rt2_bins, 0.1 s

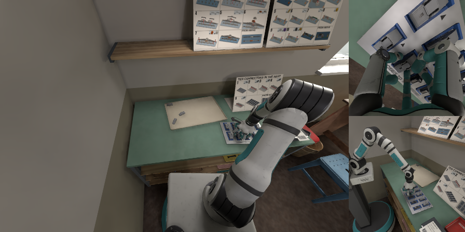R 481 -296 29, -1 5 -100, 4 -100 -5, 34, tips 0 -28 147, 25 -8 108, 14 18 147, -15 21 147, -25 -9 108. Base. Camera 19 186 794, 64 1 -77, 1 -100 0

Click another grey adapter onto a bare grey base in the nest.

0 128 128 128 128 128 128 196 128 128 128 128 128 128 129 130 128 128 128 128 128 128 128 128 128 128
